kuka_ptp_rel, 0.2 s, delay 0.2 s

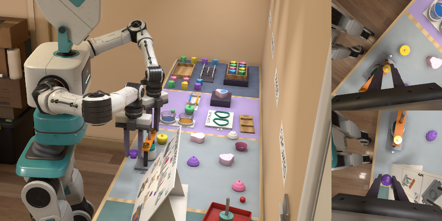R joints 110 50 -109 129 -82 79 -5, 346 -184 148, 0 0 -100, 99 -16 0, 36. L joints 110 24 -116 107 103 -69 27, 412 86 118, 0 0 -100, 75 66 0, 27. Torso joints 389. Base. Camera 444 -1747 1049, 1 91 -42, 100 0 4

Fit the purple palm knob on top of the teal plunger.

R: PTP_REL {A1 -0.06, A2 0.00, A3 -0.04, A4 0.02, A5 -0.09, A6 -0.05, A7 0.02}
R: GRIP(26.6)
L: PTP_REL {A1 -1.24, A2 0.51, A3 1.38, A4 0.08, A5 -1.06, A6 -1.08, A7 -22.75}
L: GRIP(0.0)
